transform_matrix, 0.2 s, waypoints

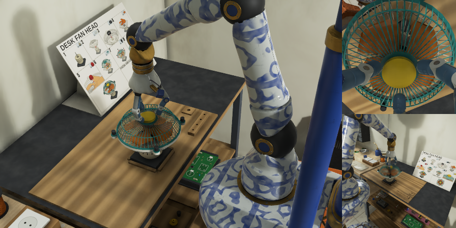R 454 -41 193, -1 1 -100, 87 50 0, 51, tips 0 -33 146, 30 17 147, -28 17 146. Base. Camera -107 801 960, 39 -69 -61, -88 -47 -4
matrix: -0.498 0.867 -0.009 0.454 0.867 0.499 0.012 -0.041 0.014 -0.002 -1.000 0.193; gripper: 0.051; thumb: 0.000 -0.033 0.146; index: 0.030 0.017 0.147; middle: -0.028 0.017 0.146
base: 0.000 0.000 0.000

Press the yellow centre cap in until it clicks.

matrix: -0.498 0.867 -0.009 0.454 0.867 0.499 0.012 -0.041 0.014 -0.002 -1.000 0.198; gripper: 0.053; thumb: 0.000 -0.034 0.146; middle: -0.030 0.017 0.147
